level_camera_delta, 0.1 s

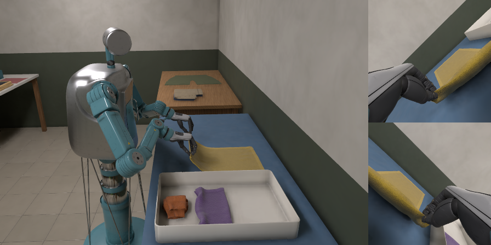R 25 669 1296, 37 93 1, 93 -37 2, 1, tips 14 36 125, 21 51 126, 5 53 126. L 19 669 1550, 37 93 0, -93 37 -2, 0, tips 16 -37 125, 21 -52 126, 5 -50 127. Base. Camera 791, -1 37 93, 100 2 0

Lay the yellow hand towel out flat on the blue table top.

R460538499500500508499t503519493i499487495m500492496 L461538499500500508500t501480492i499514494m500509495
